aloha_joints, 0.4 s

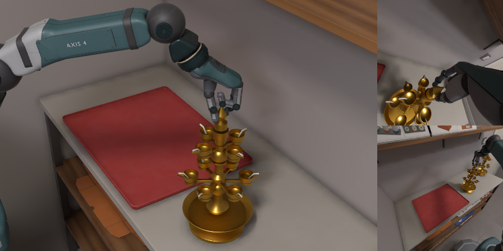R joints 36 23 56 64 0, 569 -355 318, 0 0 -100, 81 -59 0, 0, tips 2 35 124, 27 56 125, 7 44 70. Torso joints 491. Base. Camera -29 -1129 930, 46 70 -55, 83 -55 0
[0.632, 0.399, 0.982, 1.117, -0.002, 0.00, 0.002, 0.035, 0.124, 0.027, 0.056, 0.125, 0.007, 0.044, 0.070, 0.491, 0.000, 0.000, 0.000]

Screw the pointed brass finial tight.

[0.632, 0.399, 0.981, 1.117, -0.002, 0.00, 0.017, 0.044, 0.121, 0.021, 0.048, 0.121, 0.007, 0.044, 0.070, 0.491, 0.000, 0.000, 0.000]
